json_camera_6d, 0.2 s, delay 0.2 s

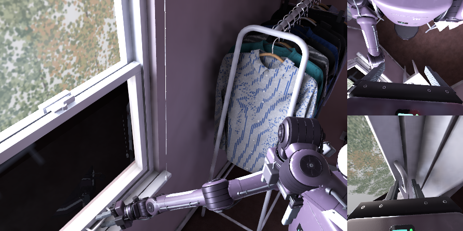R -302 443 1283, -93 34 17, 38 85 36, 34. L 246 197 735, -1 77 64, 17 63 -75, 110. Camera 2074, 1 -77 -64
{"right": {"position": [-0.302, 0.443, 1.283], "rotation": [0.025, -0.399, 0.916, 0.375, 0.853, 0.362], "gripper": 0.034}, "left": {"position": [0.246, 0.197, 0.735], "rotation": [0.985, -0.103, 0.139, 0.172, 0.633, -0.754], "gripper": 0.110}}

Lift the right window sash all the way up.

{"right": {"position": [-0.302, 0.445, 1.283], "rotation": [0.025, -0.400, 0.916, 0.376, 0.853, 0.362], "gripper": 0.034}, "left": {"position": [0.246, 0.198, 0.735], "rotation": [0.985, -0.102, 0.139, 0.173, 0.634, -0.754], "gripper": 0.110}}
